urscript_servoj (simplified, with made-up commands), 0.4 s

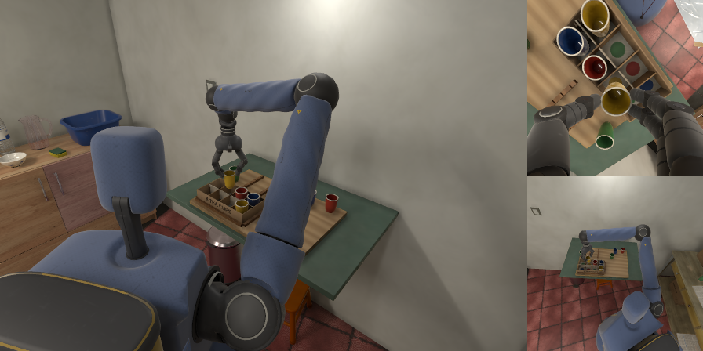R joints 132 10 -119 92 -69 41 60, 764 52 163, 0 0 -100, -32 95 0, 44, tips 0 -34 176, 15 33 178, -15 33 178. Torso joints 523. Camera -330 -344 803, 85 19 -49, 23 -97 2
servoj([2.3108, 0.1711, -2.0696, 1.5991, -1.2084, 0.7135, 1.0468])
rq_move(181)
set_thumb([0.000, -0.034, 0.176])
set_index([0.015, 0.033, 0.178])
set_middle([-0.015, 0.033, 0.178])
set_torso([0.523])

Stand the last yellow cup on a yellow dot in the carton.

servoj([2.2771, 0.1776, -2.0670, 1.6166, -1.1941, 0.6738, 1.0655])
rq_move(205)
set_thumb([0.000, -0.022, 0.173])
set_index([0.015, 0.025, 0.176])
set_middle([-0.015, 0.024, 0.176])
